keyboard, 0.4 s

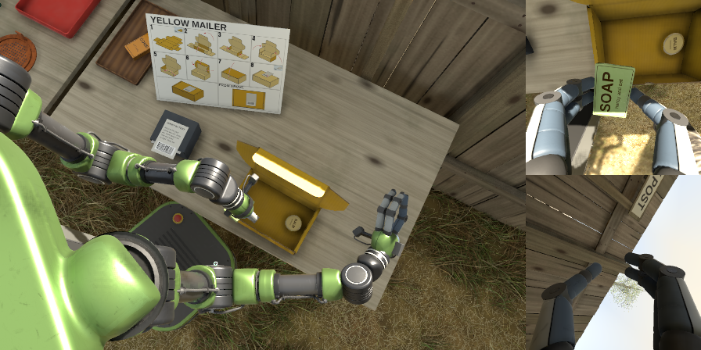R 342 1025 221, 33 -27 91, -63 -78 0, 32, tips 0 -25 145, 12 24 147, -12 23 146. L -60 1158 228, 0 99 12, 77 7 -64, 46, tips 0 30 145, 12 -32 147, -12 -33 147. Base. Camera 2179, 0 96 27, 100 0 0

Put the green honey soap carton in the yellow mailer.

R> d1 x1 L> d61 f37 s1 q8 l4 x15
